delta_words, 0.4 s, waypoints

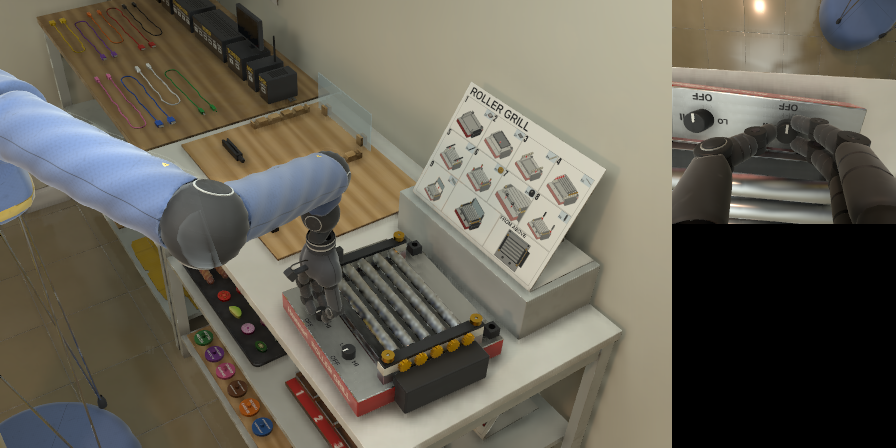R -29 1194 1179, 0 100 0, -52 0 85, 17, tips 0 -20 176, 15 18 177, -15 20 178. Base. Camera 2160, 0 63 78, 100 0 0

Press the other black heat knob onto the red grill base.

R down 9 close 15t500517493i500489496m500484494 B500500500
